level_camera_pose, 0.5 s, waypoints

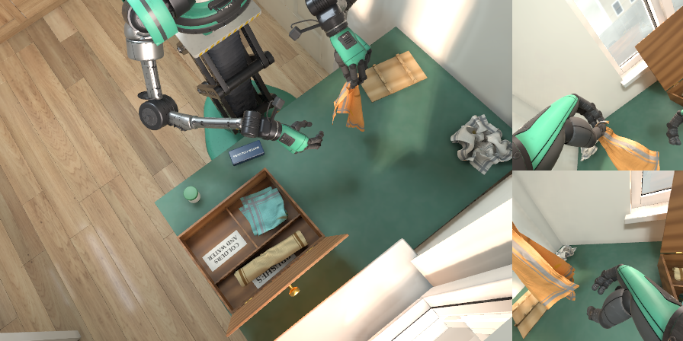R 33 1211 560, 54 64 55, 62 13 -77, 30, tips 15 24 124, 24 69 125, 7 69 125, -10 40 66, -21 39 59. L 137 1019 613, 18 95 -26, -53 31 78, 0, tips 20 -45 122, 24 -59 125, 6 -54 124, -10 -43 56, -22 -42 51. Base. Camera 2203, -11 93 34, 99 12 0
R508803390554564555562513423030t500500500i500500500m500500500r500500500l500500500 L534755403518595474447531578000t500500500i500500500m500500500r500500500l500500500 B500500500

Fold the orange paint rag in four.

Ri500499500m500499500l501500500 Lt497493497i499508497m500503498l501501500
